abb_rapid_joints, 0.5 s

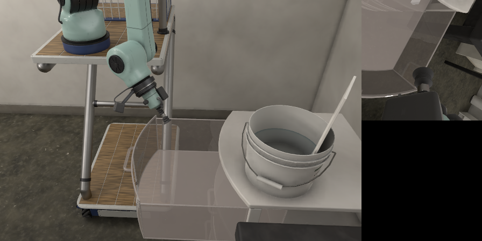R joints -44 43 -1 133 -19 -37 -83, 658 273 300, 32 55 -77, 44 63 64, 40. Camera 1288 336 769, -81 -3 -59, -4 100 0
MoveAbsJ [-44.2,43.3,-1.3,133.2,-19.0,-36.8,-83.0], vmax, fine, tool0;
g_MoveTo 40.0;

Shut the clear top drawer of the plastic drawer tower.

MoveAbsJ [-38.7,51.5,-2.1,140.6,-22.0,-43.5,-86.1], vmax, fine, tool0;
